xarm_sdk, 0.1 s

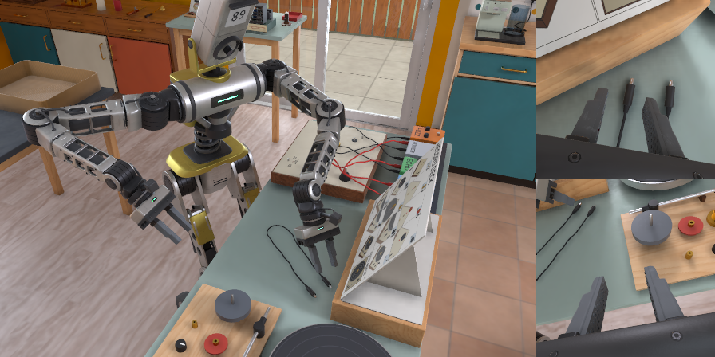R 400 -332 179, 66 39 -64, 50 -86 0, 41. L 617 -24 52, 53 -8 -84, -15 -99 0, 39. Base. Camera 1224 -653 948, -66 48 -58, 59 81 -1
right.set_servo_cartesian([400.3, -331.5, 179.4, -179.8, -50.3, 30.1])
right.set_gripper_position(318)
left.set_servo_cartesian([616.8, -24.5, 52.2, 179.9, -32.7, -8.4])
left.set_gripper_position(298)
base.move(0.0, 0.0, 0.0)

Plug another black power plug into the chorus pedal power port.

right.set_servo_cartesian([400.3, -331.4, 179.7, -179.9, -50.3, 30.1])
left.set_servo_cartesian([622.8, -32.3, 49.2, 179.7, -33.1, -9.0])
